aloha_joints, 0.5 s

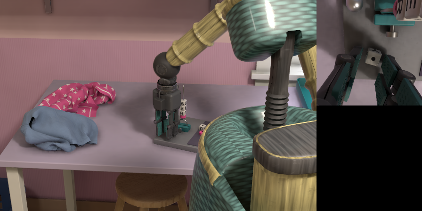R joints 139 4 31 104 -33 -46 103, 701 9 47, 0 0 -100, -84 -55 0, 30. Torso joints 433. Camera -774 502 870, 86 -27 -43, -30 -95 -1
[2.425, 0.073, 0.543, 1.814, -0.575, -0.796, 1.805, 0.27, 0.433]

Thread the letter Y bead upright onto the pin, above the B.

[2.425, 0.072, 0.543, 1.813, -0.574, -0.796, 1.805, 0.13, 0.433]
